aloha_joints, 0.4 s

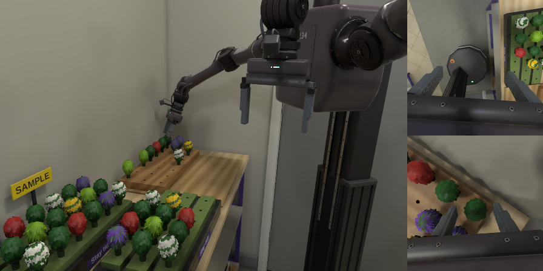R joints 52 76 -91 40 -35 34 63, 402 -728 128, 38 4 -92, 12 -99 0, 62. L joints 157 62 -135 137 -83 31 -159, 332 258 417, 0 0 -100, 72 -70 0, 110. Torso joints 836. Base. Camera 616 760 546, -26 -93 -28, -96 26 2
[2.744, 1.090, -2.359, 2.393, -1.444, 0.534, -2.776, 1.00, 0.916, 1.333, -1.596, 0.691, -0.616, 0.596, 1.106, 0.57, 0.836, 0.000, 0.000, 0.000]

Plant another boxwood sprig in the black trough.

[2.745, 1.091, -2.359, 2.394, -1.445, 0.534, -2.776, 1.00, 0.806, 1.198, -1.587, 0.513, -0.513, 0.665, 1.144, 0.57, 0.836, 0.000, 0.000, 0.000]
